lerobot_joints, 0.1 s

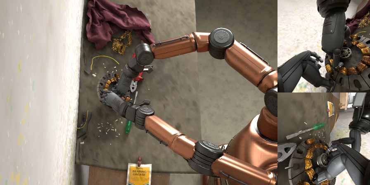R joints 56 81 75 69 -62 43 -96, 646 -296 56, 58 -9 -81, 16 99 0, 33, tips 14 8 92, 13 71 93, 5 36 62, -9 34 55. L joints -20 87 16 49 17 -15 -58, 678 -241 86, 47 -24 -85, -66 55 -52, 24, tips 13 -14 90, 13 -65 91, 5 -37 62, -9 -34 56. Torso joints 27. Camera 583 485 1803, -2 -41 -91, -100 -1 2
{"right_j1.pos": 55.8, "right_j2.pos": 80.6, "right_j3.pos": 74.6, "right_j4.pos": 68.8, "right_j5.pos": -61.8, "right_j6.pos": 43.1, "right_j7.pos": -95.8, "right_grip.pos": 41, "right_thumb_x.pos": 13.5, "right_thumb_y.pos": 7.5, "right_thumb_z.pos": 92.1, "right_index_x.pos": 12.7, "right_index_y.pos": 70.7, "right_index_z.pos": 93.4, "right_middle_x.pos": 5.4, "right_middle_y.pos": 36.4, "right_middle_z.pos": 62.1, "right_ring_x.pos": -8.6, "right_ring_y.pos": 33.6, "right_ring_z.pos": 55.3, "left_j1.pos": -19.7, "left_j2.pos": 87.1, "left_j3.pos": 15.9, "left_j4.pos": 49.0, "left_j5.pos": 17.4, "left_j6.pos": -14.8, "left_j7.pos": -58.5, "left_grip.pos": 30, "left_thumb_x.pos": 13.1, "left_thumb_y.pos": -14.0, "left_thumb_z.pos": 90.4, "left_index_x.pos": 13.3, "left_index_y.pos": -64.7, "left_index_z.pos": 91.4, "left_middle_x.pos": 5.1, "left_middle_y.pos": -36.7, "left_middle_z.pos": 62.5, "left_ring_x.pos": -8.6, "left_ring_y.pos": -33.8, "left_ring_z.pos": 55.9, "t1.pos": 27.3}

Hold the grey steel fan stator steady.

{"right_j1.pos": 54.7, "right_j2.pos": 82.3, "right_j3.pos": 74.6, "right_j4.pos": 65.6, "right_j5.pos": -61.6, "right_j6.pos": 44.0, "right_j7.pos": -97.9, "right_grip.pos": 45, "right_thumb_x.pos": 15.3, "right_thumb_y.pos": 6.4, "right_thumb_z.pos": 93.8, "right_index_x.pos": 13.5, "right_index_y.pos": 73.6, "right_index_z.pos": 94.9, "right_middle_x.pos": 5.3, "right_middle_y.pos": 36.7, "right_middle_z.pos": 63.5, "right_ring_x.pos": -8.6, "right_ring_y.pos": 33.6, "right_ring_z.pos": 55.4, "left_j1.pos": -20.6, "left_j2.pos": 90.3, "left_j3.pos": 14.7, "left_j4.pos": 43.4, "left_j5.pos": 18.7, "left_j6.pos": -12.6, "left_j7.pos": -58.6, "left_grip.pos": 30, "left_thumb_x.pos": 13.1, "left_thumb_y.pos": -14.2, "left_thumb_z.pos": 90.3, "left_index_x.pos": 13.6, "left_index_y.pos": -64.4, "left_index_z.pos": 91.2, "left_middle_x.pos": 5.9, "left_middle_y.pos": -36.7, "left_middle_z.pos": 62.6, "left_ring_x.pos": -8.6, "left_ring_y.pos": -33.8, "left_ring_z.pos": 56.2, "t1.pos": 26.9}
